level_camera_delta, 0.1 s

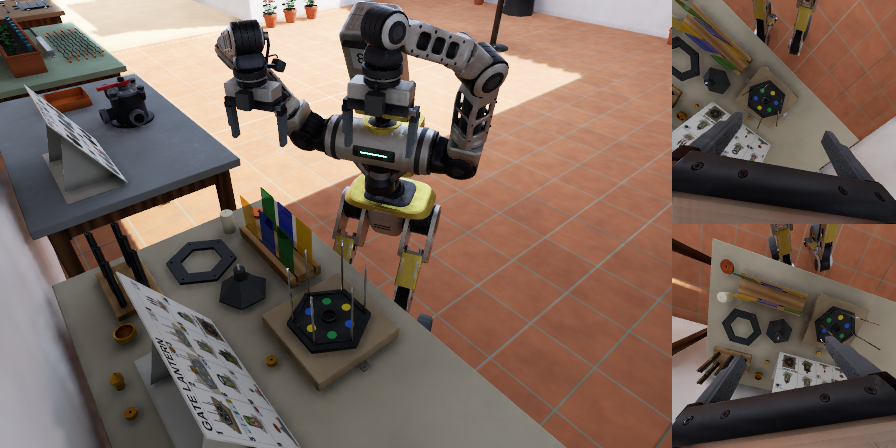R -178 448 895, 0 100 0, 93 0 -38, 110. L 75 398 751, 0 100 0, 93 0 -38, 110. Base. Camera 873, -1 62 79, 100 1 0

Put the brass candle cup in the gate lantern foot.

R499500500500500500500 L499500500500500500500 B505500543
